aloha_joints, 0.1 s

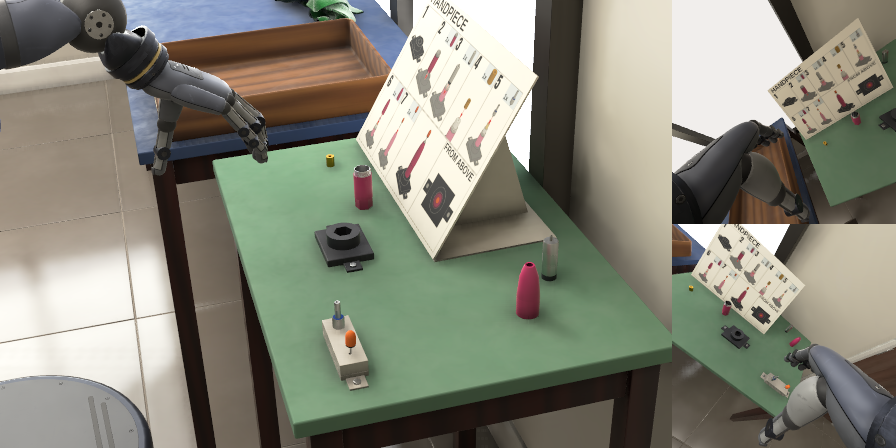R joints 44 122 -37 118 110 -52 9, 375 -478 265, 1 0 -100, 100 0 1, 96, tips 15 -12 123, 21 106 124, 4 106 125, -13 107 122, -28 104 102. L joints 115 15 -82 97 79 -96 80, 502 -24 337, 1 0 -100, -100 0 -1, 96, tips 15 12 123, 21 -106 124, 4 -106 125, -13 -107 122, -28 -104 102. Torso joints 606. Base. Camera 205 -1602 822, 24 83 -51, 95 -31 -6
[2.000, 0.265, -1.432, 1.691, 1.372, -1.676, 1.400, 1.00, 0.015, 0.012, 0.123, 0.021, -0.106, 0.124, 0.004, -0.106, 0.125, -0.013, -0.107, 0.122, -0.028, -0.104, 0.102, 0.772, 2.132, -0.654, 2.067, 1.918, -0.910, 0.150, 1.00, 0.015, -0.012, 0.123, 0.021, 0.106, 0.124, 0.004, 0.106, 0.125, -0.013, 0.107, 0.122, -0.028, 0.104, 0.102, 0.606, 0.000, 0.000, 0.000]

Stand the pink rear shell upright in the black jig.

[1.996, 0.266, -1.434, 1.684, 1.370, -1.671, 1.394, 1.00, 0.015, 0.012, 0.123, 0.021, -0.106, 0.124, 0.004, -0.106, 0.125, -0.013, -0.107, 0.122, -0.028, -0.104, 0.102, 0.760, 2.124, -0.643, 2.063, 1.912, -0.913, 0.157, 1.00, 0.015, -0.012, 0.123, 0.021, 0.106, 0.124, 0.004, 0.106, 0.125, -0.013, 0.107, 0.122, -0.028, 0.104, 0.102, 0.606, 0.039, 0.001, 0.037]
